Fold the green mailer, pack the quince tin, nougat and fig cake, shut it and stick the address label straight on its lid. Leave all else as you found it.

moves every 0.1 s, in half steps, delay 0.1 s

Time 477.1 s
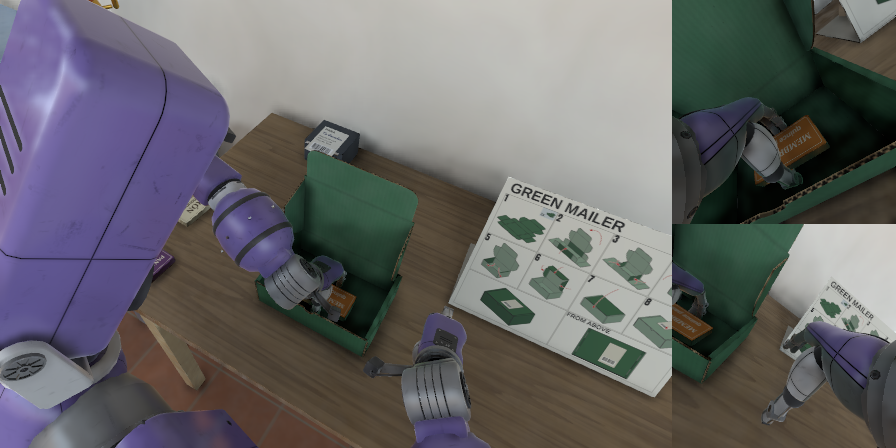C551 R551670321508598516545483588096t515488623i524604625m506606625r490540566e538636217 L508694359500600501451500413082t515501624i523404626m506404625r490459561e441623385

Lt500507499i500495500m501494500r500501504
Li500497500m500500499
Lm500501500
Lm500501500
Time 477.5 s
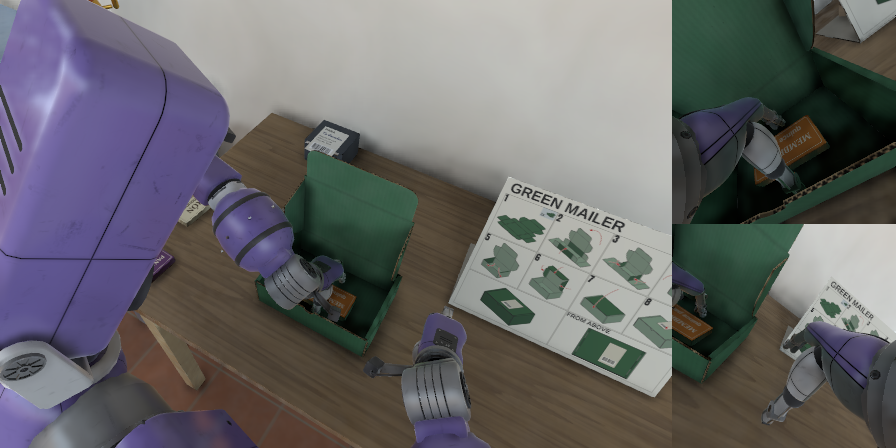C551 R551670321508598516545483588096t515488623i524604625m506606625r490540566e538636217 L508694359500600501451500413096t515511623i523397625m506396625r490460566e441623385

hold
L500496500
L500484500
L500468500
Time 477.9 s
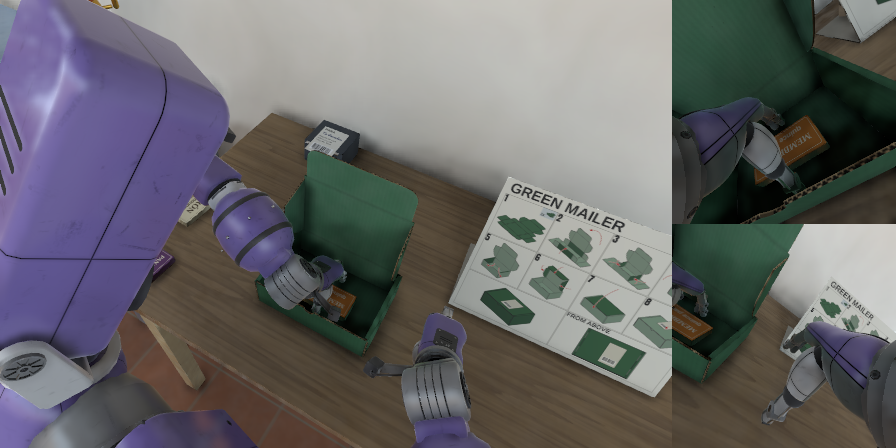C551 R551670321508598515545483588096t515488623i524604625m506606625r490540566e538636217 L508694359500600501451500413096t515511623i523396625m506396625r490460566e441622385

L500444500
L500426500e493454507
L497416500499502502500e490446507
L490416493496506502500e485448507
